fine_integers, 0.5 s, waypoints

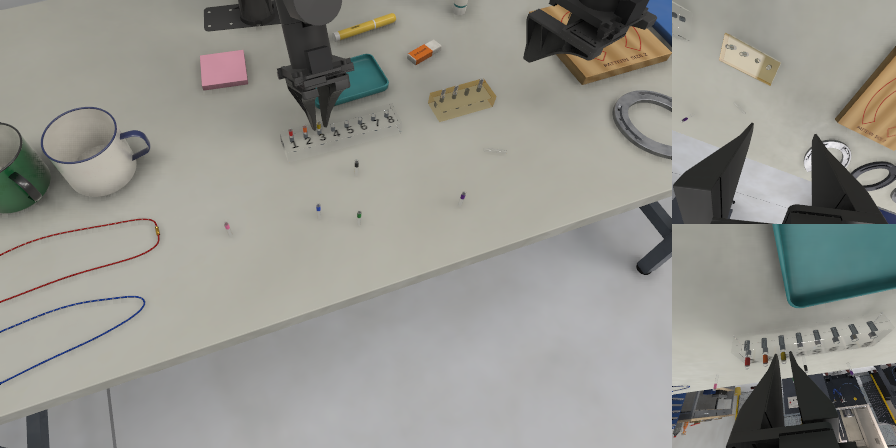R 378 -224 39, 54 12 -83, -22 98 -1, 15. L 366 108 128, 6 0 -100, -44 90 -3, 75. Camera 895 -267 607, -51 6 -86, 15 99 -1
37797,-22434,3920,-2855,25406,765,1493,36580,10770,12774,-7021,30027,-263,7500

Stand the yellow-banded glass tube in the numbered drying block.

37764,-22455,4394,-2870,25538,736,2196,36578,10759,12755,-7021,30026,-264,7500
